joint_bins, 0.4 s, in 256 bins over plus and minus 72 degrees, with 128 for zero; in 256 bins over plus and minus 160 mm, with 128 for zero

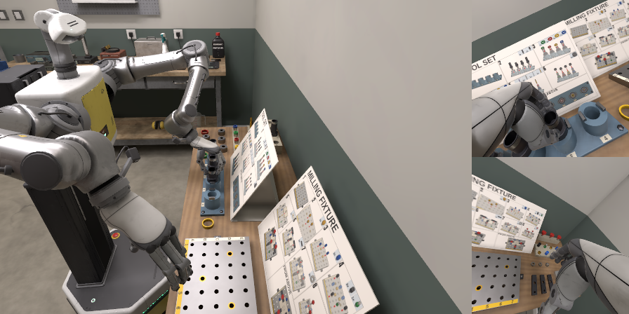R joints 46 133 -61 109 -82 44 -141, 413 -618 294, 0 0 -100, 81 -59 0, 104, tips 9 -10 133, 25 112 135, 7 113 135, -11 113 131. L joints 100 27 -96 114 -134 71 -57, 515 -88 104, 7 -21 -97, -100 4 -8, 28, tips 15 -29 134, 25 -73 136, 6 -73 135, -11 -67 132. Torso joints 687. Base. Camera 524 -953 735, 8 83 -55, 100 -10 0

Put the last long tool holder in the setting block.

128 128 128 128 128 128 128 255 128 128 128 128 128 128 128 128 128 128 128 128 135 137 132 132 139 129 124 130 126 136 128 128 120 127 128 120 128 128 115 128 128 128 128 128
